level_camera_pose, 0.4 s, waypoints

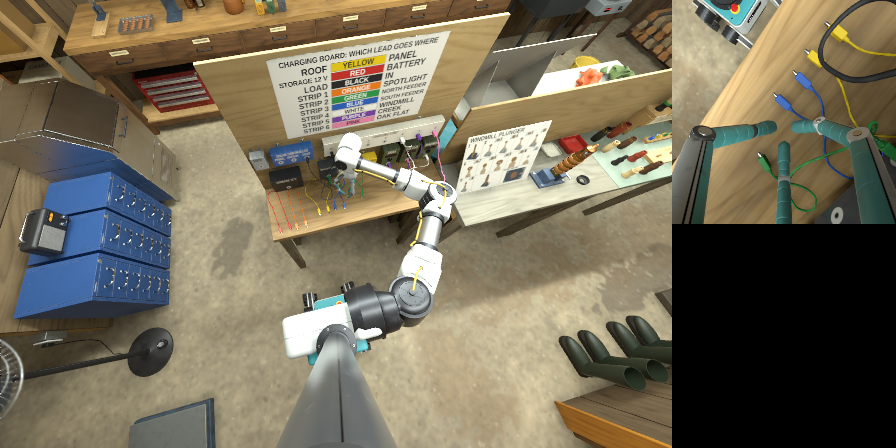R 52 965 552, 1 99 -12, -37 12 92, 20, tips 0 -17 199, 14 8 200, -14 9 200. Base. Camera 1048, 0 93 37, 100 0 0
R513741388501599488463512592020t500500500i500500500m500500500 B500500500

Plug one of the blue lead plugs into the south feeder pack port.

R511751386504598478479522595020i501500500m501499500
